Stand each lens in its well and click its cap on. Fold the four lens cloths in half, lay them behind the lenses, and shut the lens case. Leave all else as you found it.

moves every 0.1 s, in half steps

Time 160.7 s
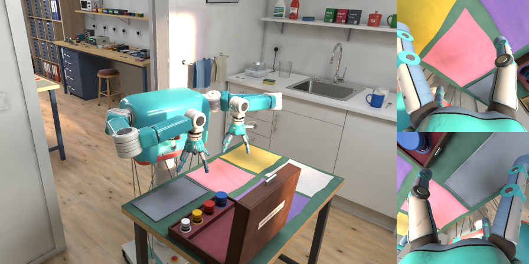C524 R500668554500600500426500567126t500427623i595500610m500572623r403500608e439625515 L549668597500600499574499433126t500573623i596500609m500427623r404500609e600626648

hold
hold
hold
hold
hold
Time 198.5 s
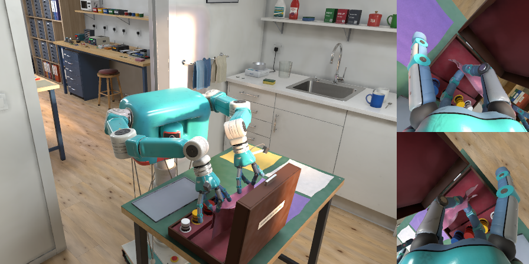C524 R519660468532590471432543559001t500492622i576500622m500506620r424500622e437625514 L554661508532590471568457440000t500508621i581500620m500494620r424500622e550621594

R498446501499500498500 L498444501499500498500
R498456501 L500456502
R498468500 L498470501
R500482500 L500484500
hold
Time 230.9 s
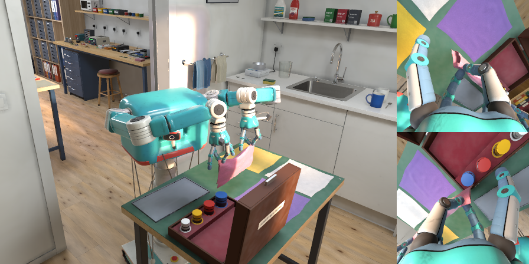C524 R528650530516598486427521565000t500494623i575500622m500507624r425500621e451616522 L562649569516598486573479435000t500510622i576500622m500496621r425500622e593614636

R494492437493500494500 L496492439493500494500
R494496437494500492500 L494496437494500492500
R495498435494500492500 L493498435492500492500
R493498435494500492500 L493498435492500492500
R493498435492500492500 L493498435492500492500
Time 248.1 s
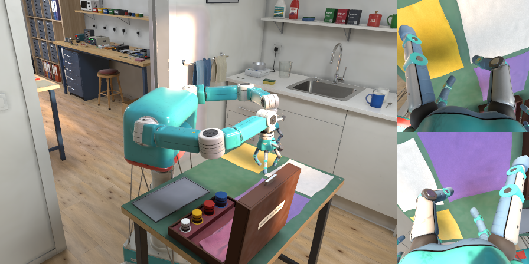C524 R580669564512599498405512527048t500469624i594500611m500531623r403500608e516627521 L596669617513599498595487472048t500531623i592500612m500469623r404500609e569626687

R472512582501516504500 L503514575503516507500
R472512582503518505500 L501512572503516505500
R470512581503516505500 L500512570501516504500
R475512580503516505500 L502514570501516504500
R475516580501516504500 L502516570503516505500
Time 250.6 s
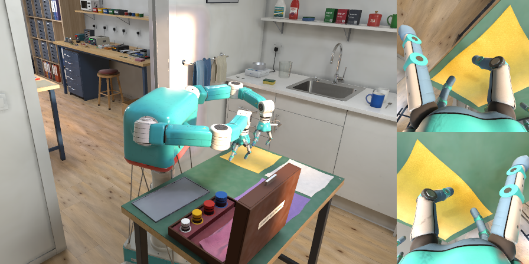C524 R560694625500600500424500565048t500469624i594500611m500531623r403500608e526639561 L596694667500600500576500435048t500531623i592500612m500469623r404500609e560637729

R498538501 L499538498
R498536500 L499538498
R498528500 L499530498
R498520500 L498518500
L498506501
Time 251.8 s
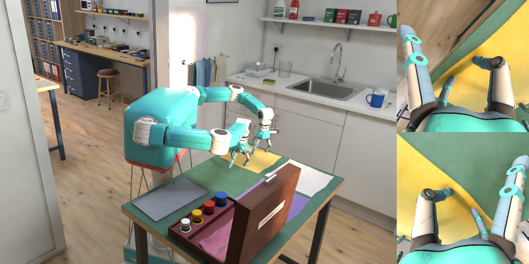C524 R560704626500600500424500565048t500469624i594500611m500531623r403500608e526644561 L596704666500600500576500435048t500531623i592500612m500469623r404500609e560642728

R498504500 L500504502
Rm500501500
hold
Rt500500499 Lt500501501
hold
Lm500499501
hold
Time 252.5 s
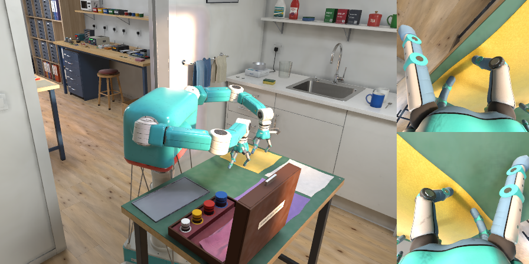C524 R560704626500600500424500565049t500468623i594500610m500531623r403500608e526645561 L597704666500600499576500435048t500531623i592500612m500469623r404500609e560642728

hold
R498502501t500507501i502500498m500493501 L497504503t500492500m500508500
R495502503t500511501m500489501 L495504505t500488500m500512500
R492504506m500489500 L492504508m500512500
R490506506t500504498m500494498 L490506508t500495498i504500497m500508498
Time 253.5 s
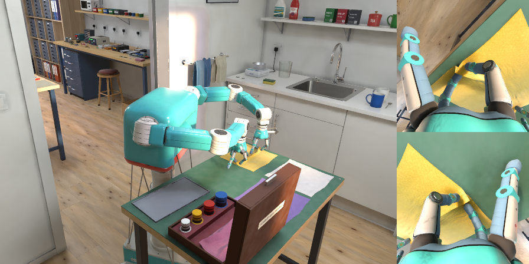C524 R558705627500600500424500565014t500484621i587500616m500511619r410500614e526645562 L594705669500600500576500435011t500514620i589500614m500489618r409500613e559642731

R500496500t500496502i509500493m500506503r494500495 L500496500t500505503i507500494m500493504r495500495
Rt500499501i508500493m500502502r495500496 Lt500502501i506500495m500498502r496500496
Rt500503499i504500497m500496499r498500498 Lt500498499i501500500m500503499r501500500
Ri497500502m500493497r503500502 Lt500496499i495500504m500507497r505500504
Rt500504498i495500504r506500504 Li495500504r505500504
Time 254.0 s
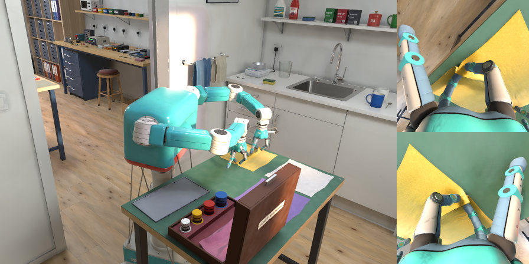C524 R558705627500600500424500565010t500486621i591500613m500509619r409500613e526645562 L594705668500600500576500435010t500512620i591500613m500490619r410500613e559642731

R498498500t500495503i504500496m500509504r495500496 L498498500t500506503i506500495m500492504r495500496
Rt500494503i506500495 Lr492500494
Ri506500494 Lt500507503i507500494
Rt500495502i506500495m500506502 Lt500507503m500494502
Ri503500497 Lm500495502
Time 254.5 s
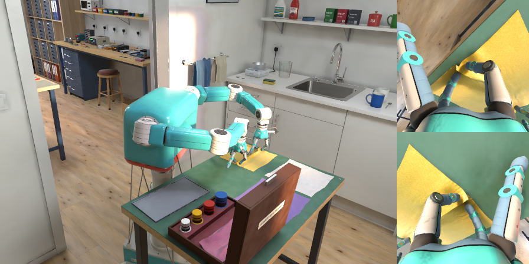C524 R558705627500600500424500565018t500484622i593500611m500515622r404500609e526645562 L594705668500600500576500435018t500515622i596500609m500484622r404500608e559642731

Rt500495502i503500497m500505502 Lt500506502m500495502
Ri502500498m500505502 Lt500507502m500495502
Rt500495502i503500497m500506502 Lt500507502m500495502
Lm500494502
Rt500495502 Lt500505502
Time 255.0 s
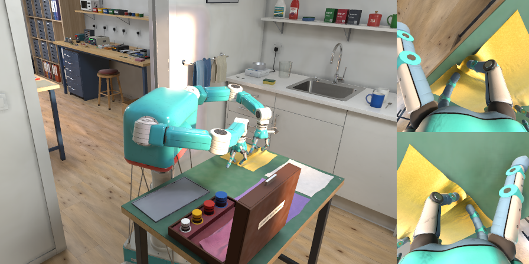C524 R558704627500600500424500565021t500482623i593500611m500517623r404500609e526645562 L594705668500600500576500435022t500519622i596500608m500483622r404500608e559642731

Rt500499502m500501502 Lt500502502m500498502
Rt500503501m500497501 Lt500497501m500503501
Rt500504500m500496500 Lt500496501m500504501
Rt500506500m500494500 Lt500495500m500505500
Rt500507499m500493499 Lt500493499m500506499
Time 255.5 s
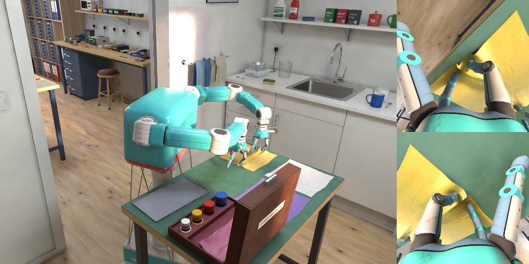C524 R558704628500600500424500565018t500485624i593500611m500517624r404500609e526645562 L594704668500600500576500435020t500517624i596500608m500483624r404500608e559641731

Rm500498499 L500502500t500493499m500501499
R500502498t500506500 Lt500494499m500501499
Rt500505500m500500499 Lt500495500
Rt500505500 Lt500495500
Rt500506500 Lt500495500m500501500
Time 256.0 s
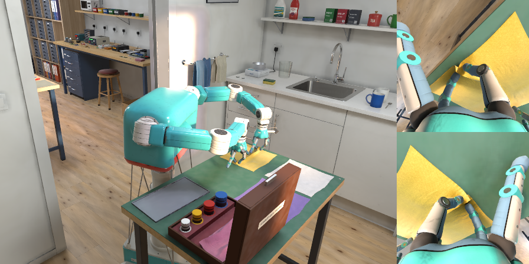C524 R558704627500600500424500565009t500493624i593500611m500515623r404500609e526645562 L594704668500600500576500435012t500508623i596500608m500483623r404500608e559642731

Rt500502499m500499499 Lt500495500
Rt500505497i502500498m500493497r501500500 Lt500494500
R495502503t500508495i499500501m500488495r503500503 Lt500496498i499500501m500506498
Rt500502500i502500498m500500501r500500499 Lt500492495i496500504m500512495r503500502
Rt500500501i503500497m500499502 Lt500491494i495500504m500514494r506500505
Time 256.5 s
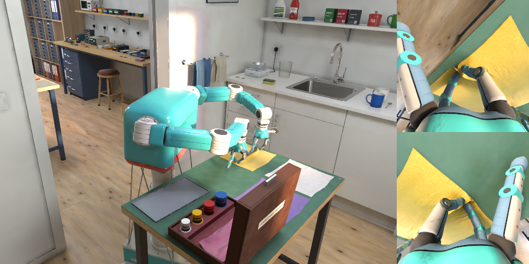C524 R558704627500600500424500565001t500496623i592500612m500511622r406500610e526645562 L595704668500600499576500435002t500503623i595500609m500487622r404500609e559642731

Rt500502499m500499500r499500499 Li495500504
R498502501t500506496i501500499m500492496r501500501 Li495500504r505500504
Rt500509495i498500502m500489494r503500503 L498502501i495500504r505500504
R498500501i496500503r505500504 Li494500504r505500504
R497500503i495500503r505500504 L497500503i494500504r506500504
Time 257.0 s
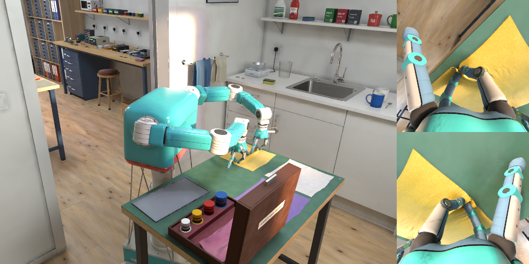C524 R558704627500600500424500565001t500497623i591500613m500511622r406500611e526645562 L594705668500600500576500435001t500503622i589500615m500489622r411500615e559642731

R495500505i496500503r505500504 L495500505i494500504
R492500506i494500504r505500504 L495502505i494500503
R492502506i494500504r506500504 L495502505i495500503r503500502
R493500504i497500502r506500504 L494502507r504500502
R493500504i498500501r506500504 Li496500502
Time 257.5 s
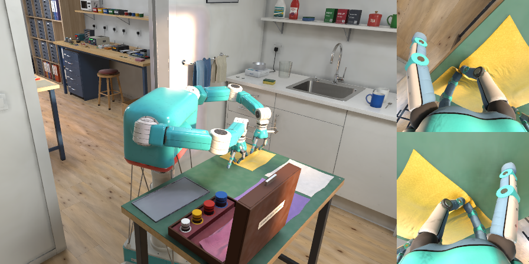C524 R558704628500600500424500565001t500497623i583500619m500511622r415500617e526645562 L594705669500600499576499435000t500503623i580500620m500489622r418500619e558641731

R495502505i499500501r506500503 Li498500501r502500501
Rr506500503 Lr503500501
Li499500500
R497500503i502500499r504500502 Lr503500501
Li498500500r503500501
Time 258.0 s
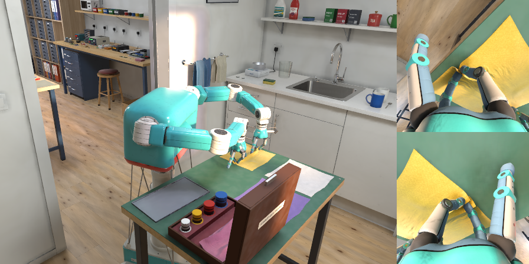C524 R557704628500600500424500565001t500497623i582500619m500511622r422500621e526645562 L594705669500600499576499435000t500503623i577500621m500489622r423500621e558641731

Rr503500501 Li498500501
hold
hold
R497496503 L497498503
R497492503 L497494503502500500500
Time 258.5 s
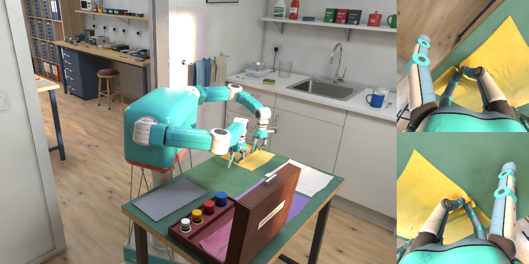C524 R557704628500600500424500565000t500497623i584500618m500510622r425500622e526645562 L594704669500600500576500435000t500503622i575500622m500489622r425500622e558641732

R498488501 L497488503
R498484500 L500482500
R500480498 L500480498
R500478498 L500478498
R500474498 L500472500
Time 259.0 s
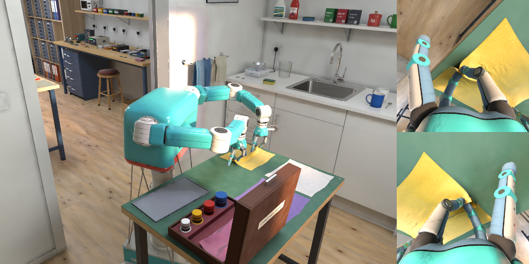C524 R557700628500600500424500565000t500497623i584500618m500511622r425500622e526642562 L594701669500600500576500435000t500503622i575500622m500489622r425500622e558640731

R500468500 L500468500
R500462500 L500464498
R500458498 L500458498
R501454496 L500452498
R502450499 L502448499
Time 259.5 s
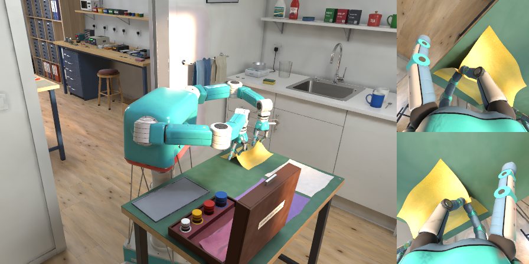C524 R558690627500600500424500565000t500497623i584500618m500511622r425500622e526637561 L594691668500600500576500435000t500503622i575500622m500489622r425500622e559635731

R502446499 L502446499
R502444499 L502444499
R501444496 L501442496
R501444496 L501444496
R502446499 L500448498
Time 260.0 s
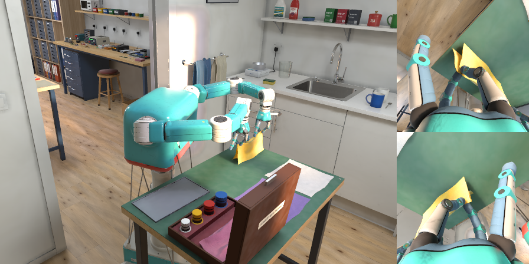C524 R559677627500600500424500565000t500497623i584500618m500511622r425500622e526629561 L595677668500600500576500435000t500503622i575500622m500489622r425500622e559629730

R502452500 L502452499
R500460498 L502458499
R500466498 L500466498
R500474498 L498474500
R500480500 L498480500
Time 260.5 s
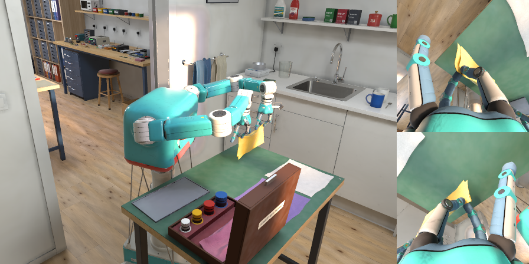C524 R559667626500600500424500565000t500497623i584500618m500511622r425500622e526623562 L596667667500600500576500435000t500503622i575500622m500489622r425500622e560626729

hold
hold
R498498501
hold
hold
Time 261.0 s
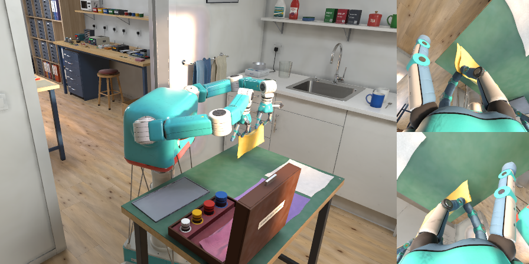C524 R559665626500600500424500565000t500497623i584500618m500511622r425500622e526622562 L596665667500600500576500435000t500503622i575500622m500489622r425500622e560625728

hold
hold
hold
hold
hold
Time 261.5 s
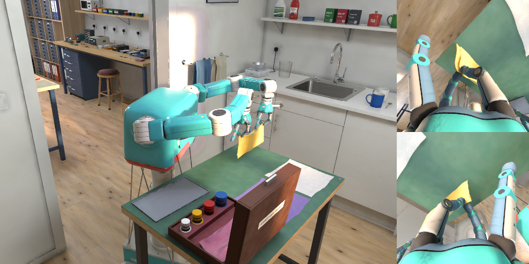C524 R559665626500600500424500565000t500497623i584500618m500511622r425500622e526622562 L596665667500600500576500435000t500503622i575500622m500489622r425500622e560625728

hold
hold
R498496500
B500500497
B500500489
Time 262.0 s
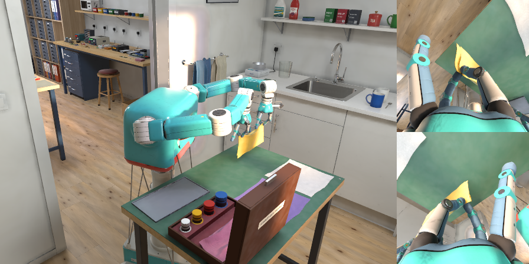C524 R559665626500600500424500565000t500497623i584500618m500511622r425500622e526622562 L596665667500600500576500435000t500503622i575500622m500489622r425500622e560625728

B500500476
R498498500 L498496500 B500499462
L499496498 B500498452
R500498498 B500497443
R500498498 B500495435
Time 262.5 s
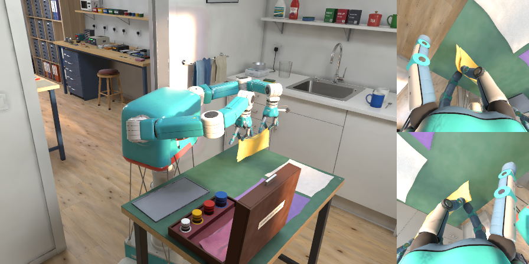C524 R559665613500600500434500576000t500497623i584500618m500511622r425500622e516622554 L600665648500600500566500424000t500503622i575500622m500489622r425500622e574625714

R499498498 L500498498 B500493430
B500491428
B500488429
R500498500 B500485430
L498498500 B499482436
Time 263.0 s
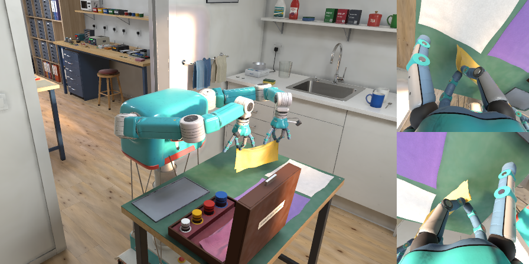C524 R553665587500600500458500591000t500497623i584500618m500511622r425500622e495622543 L603665609500600500542500409000t500502622i575500622m500489622r425500622e595625680

B498480444
B498477448
B499475453
B500473464
L502498500 B500472476
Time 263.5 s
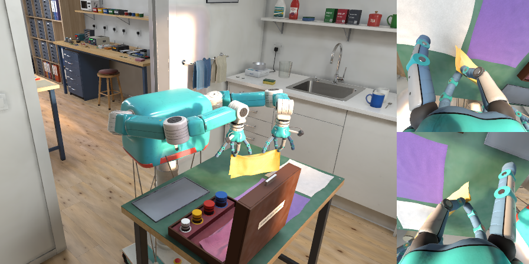C524 R545665573500600500475500597000t500497623i584500618m500511622r425500622e481622539 L598665586500600500525500403000t500502622i575500622m500489622r425500622e604625657

L501496506
hold
hold
R500498500
hold
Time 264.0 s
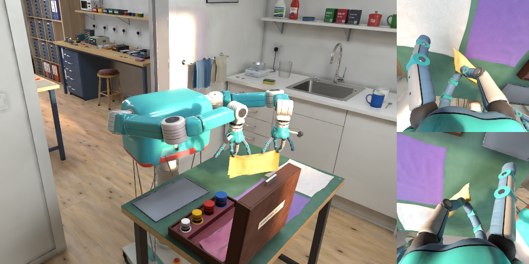C524 R544665572500600500476500597000t500497623i584500618m500511622r425500622e479622540 L598665585500600500524500403000t500502622i575500622m500489622r425500622e604625656

R499496504
hold
hold
B500500500
hold
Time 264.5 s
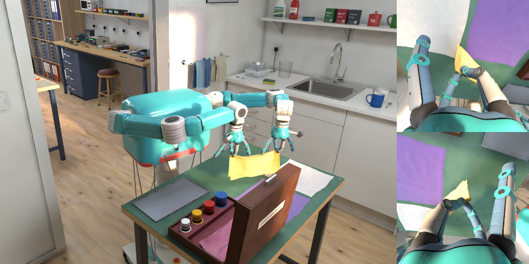C524 R544665573500600500476500597000t500497623i584500618m500511622r425500622e478622541 L597665585500600500524500403000t500502622i575500622m500489622r425500622e604625655

hold
R503498505500498500500 L504498507500498500500
R504500507 L505500512
R498496508 L498494508
R496496499 L495494497
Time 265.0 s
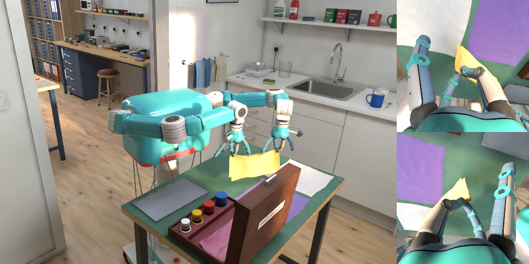C524 R544665574500600500476500597000t500497623i584500618m500511622r425500622e479622541 L597665586500600500524500403000t500502622i575500622m500489622r425500622e604625657

L497498493
R499498498500502500500 L499500496
R496496501 L498496500500502500500
hold
hold
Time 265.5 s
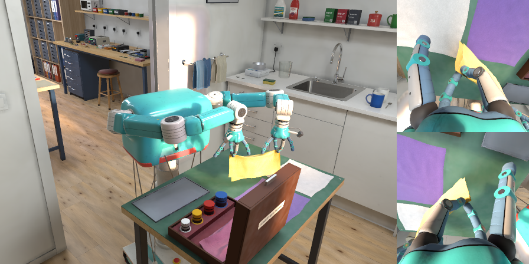C524 R544665573500600500477500597000t500497623i584500618m500511622r425500622e479622540 L597665585500600500523500403000t500502622i575500622m500489622r425500622e604625655

hold
L498498501
hold
hold
hold
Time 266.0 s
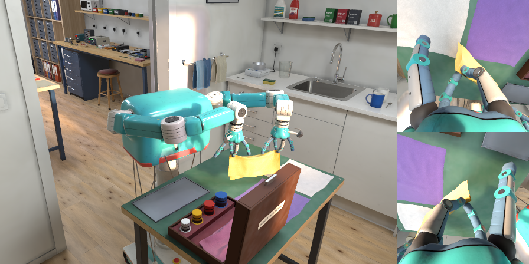C524 R544665572500600500477500597000t500497623i584500618m500511622r425500622e479622540 L597665585500600500523500403000t500502622i575500622m500489622r425500622e604625655

hold
hold
hold
hold
hold
